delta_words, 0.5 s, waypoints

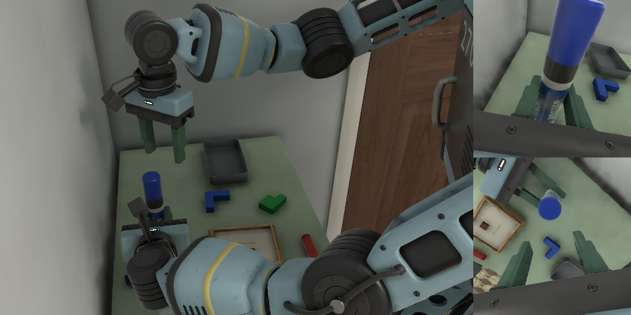R -131 459 691, 1 100 -1, -86 2 50, 55. L -155 588 666, -15 25 96, 99 0 16, 30. Base. Camera 1405, 0 57 82, 100 1 0

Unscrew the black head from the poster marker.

R right 0 L right 19 up 3 away 25 tipaway 0 close 30 B500500500
